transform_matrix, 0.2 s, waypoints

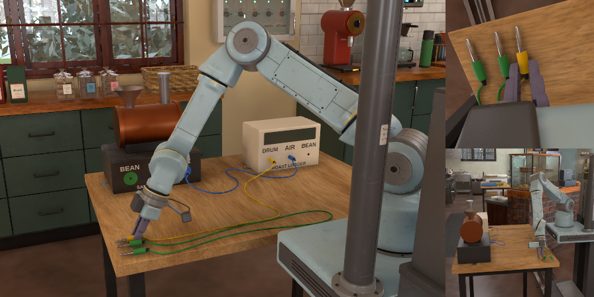R 373 485 816, 0 44 -90, 100 0 0, 12. Camera -625 671 1344, 88 -36 -30, -38 -93 0
matrix: 0.003 1.000 0.000 0.373 0.896 -0.003 0.445 0.485 0.445 -0.002 -0.896 0.816; gripper: 0.012

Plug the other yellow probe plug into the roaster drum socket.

matrix: 0.101 0.994 0.032 0.389 0.903 -0.105 0.416 0.478 0.417 -0.013 -0.909 0.853; gripper: 0.000
